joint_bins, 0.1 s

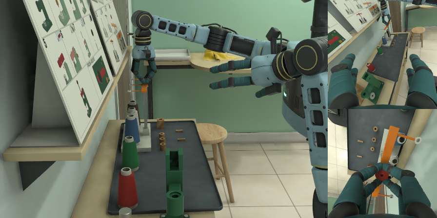R joints 100 44 -82 63 90 -107 6, 569 -333 247, 0 0 -100, 97 25 0, 0, tips 20 -4 129, 19 5 130, -19 7 130, -19 -7 131. L joints 24 45 39 138 -68 100 -109, 333 229 383, 48 -77 -42, -87 -39 -29, 112, tips 19 66 131, 19 -66 131, -19 -66 131, -19 66 131. Torso joints 630. Base. Camera 519 1091 621, -1 -94 -33, -100 2 -2

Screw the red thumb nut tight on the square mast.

129 128 127 128 129 128 149 0 128 128 128 128 128 128 128 128 128 128 128 128 128 128 128 128 128 128 128 255 128 128 128 128 128 128 128 128 128 128 128 128 128 128 128 128
